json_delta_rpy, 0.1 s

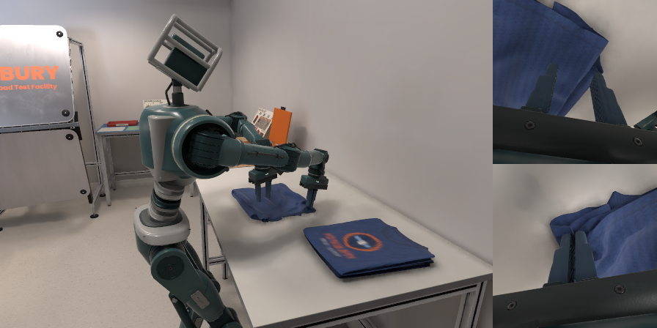R 561 -24 33, -18 -1 -98, -98 9 18, 4. L 347 -5 96, 6 5 -100, -97 -24 -7, 39. Base. Camera -201 -1052 581, 39 87 -28, 91 -41 -1

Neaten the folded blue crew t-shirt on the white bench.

{"right": {"grip": 0.05}, "left": {"position": {"x": -3.6, "y": -4.2, "z": -1.3}, "rotation": {"roll": -0.2, "pitch": 0.2, "yaw": -2.1}}}
